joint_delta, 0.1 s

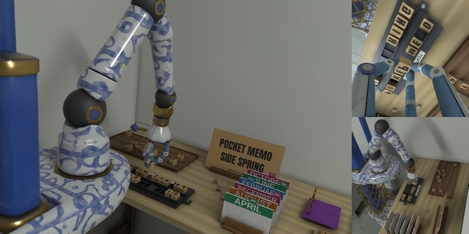R joints 19 27 11 133 2 21 -10, 386 -24 91, -1 10 -99, 100 -1 -1, 21, tips 0 -35 147, 9 5 146, -8 5 147. Torso joints 590. Base. Camera -532 -602 611, 84 46 -30, 51 -86 10

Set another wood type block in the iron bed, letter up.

R500501500499500500500485t500508498i500495499m500496500 B472500500
